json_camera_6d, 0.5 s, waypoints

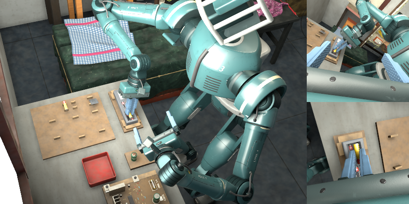R -91 36 1598, -21 86 46, -86 6 -50, 9. L -2 71 1336, -27 -65 71, 88 -46 -9, 110. Base. Camera 1358, 7 -60 -80
{"right": {"position": [-0.091, 0.036, 1.598], "rotation": [0.455, 0.506, -0.732, -0.865, 0.056, -0.499], "gripper": 0.009}, "left": {"position": [-0.002, 0.071, 1.336], "rotation": [-0.383, -0.605, -0.698, 0.885, -0.457, -0.089], "gripper": 0.110}, "base": [0.000, 0.000, 0.000]}

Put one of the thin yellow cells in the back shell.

{"right": {"position": [-0.094, 0.041, 1.602], "rotation": [0.456, 0.506, -0.732, -0.865, 0.058, -0.498], "gripper": 0.007}, "left": {"position": [-0.002, 0.071, 1.336], "rotation": [-0.382, -0.605, -0.699, 0.885, -0.457, -0.088], "gripper": 0.110}, "base": [0.000, 0.000, 0.000]}
